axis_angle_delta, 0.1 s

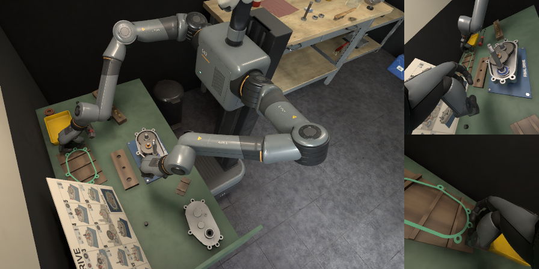R 733 -124 832, 0 0 -100, 99 -15 0, 7, tips 17 30 108, 25 62 109, 6 44 75, -13 40 66. L 497 220 979, 0 0 -100, -64 77 0, 14, tips 17 -25 107, 26 -68 109, 6 -44 75, -13 -40 67. Base. Camera 627 600 1807, -37 -44 -82, -85 52 10

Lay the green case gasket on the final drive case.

right position: 0.0 0.0 0.0; gripper: 0.3; thumb: 0.0 0.2 0.0; index: -0.1 -0.5 0.0; middle: 0.0 0.0 0.0; ring: 0.0 0.0 -0.1
left position: 0.0 0.0 0.0; gripper: 1.5; thumb: 0.0 0.0 0.0; index: 0.0 0.0 0.0; middle: 0.0 0.0 0.0; ring: 0.0 0.0 0.0
base: 0.0 0.0 0.0
